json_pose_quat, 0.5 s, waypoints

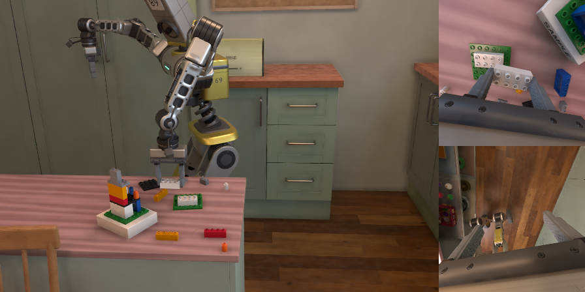R 389 -309 303, 0 0 -100, 0 -100 0, 110. L 225 476 85, 1 -1 -100, 92 -40 1, 62. Base. Camera 484 1821 725, -28 -89 -36, -95 31 -3
{"right": {"position": [0.389, -0.309, 0.303], "rotation": [0.000, -1.000, 0.000, 0.000], "gripper": 0.110}, "left": {"position": [0.225, 0.476, 0.085], "rotation": [0.005, 0.836, 0.548, 0.001], "gripper": 0.062}, "base": [0.000, 0.000, 0.000]}

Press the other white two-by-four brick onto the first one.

{"left": {"position": [0.177, 0.496, 0.051], "rotation": [0.000, 0.797, 0.604, 0.001], "gripper": 0.053}}
